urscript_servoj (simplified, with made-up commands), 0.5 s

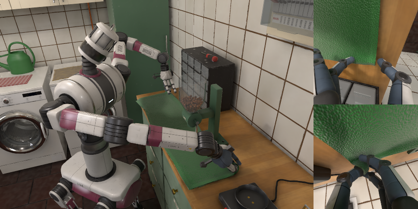R joints 108 4 57 40 -37 -38 -109, 826 13 913, 41 52 -75, -62 76 19, 0, tips 0 -4 145, 23 -7 142, 0 13 149, -23 -6 143. L joints 70 134 102 124 -69 -60 -60, 251 560 912, 17 -12 -98, -68 71 -20, 56, tips 0 38 145, 23 -102 130, 0 -35 146, -23 -102 129. Torso joints 154. Camera 920 -774 1640, -43 76 -49, 88 47 -6
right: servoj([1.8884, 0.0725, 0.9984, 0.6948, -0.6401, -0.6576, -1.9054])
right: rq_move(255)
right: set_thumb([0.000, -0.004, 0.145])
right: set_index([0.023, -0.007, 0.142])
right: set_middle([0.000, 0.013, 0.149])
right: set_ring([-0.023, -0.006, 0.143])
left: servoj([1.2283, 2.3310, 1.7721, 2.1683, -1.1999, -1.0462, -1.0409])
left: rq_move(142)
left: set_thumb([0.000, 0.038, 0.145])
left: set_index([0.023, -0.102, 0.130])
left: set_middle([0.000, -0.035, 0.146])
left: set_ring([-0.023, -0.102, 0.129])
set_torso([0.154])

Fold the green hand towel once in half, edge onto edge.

right: servoj([1.8844, 0.0721, 0.9997, 0.6921, -0.6399, -0.6560, -1.9092])
right: set_thumb([0.000, 0.010, 0.138])
right: set_index([0.023, -0.006, 0.143])
right: set_middle([0.000, -0.002, 0.143])
right: set_ring([-0.023, -0.005, 0.144])
left: servoj([1.2640, 2.3239, 1.7282, 2.1517, -1.1629, -1.0240, -1.0860])
left: rq_move(176)
left: set_thumb([0.000, 0.029, 0.144])
left: set_index([0.023, -0.101, 0.130])
left: set_middle([0.000, -0.022, 0.145])
left: set_ring([-0.023, -0.102, 0.131])
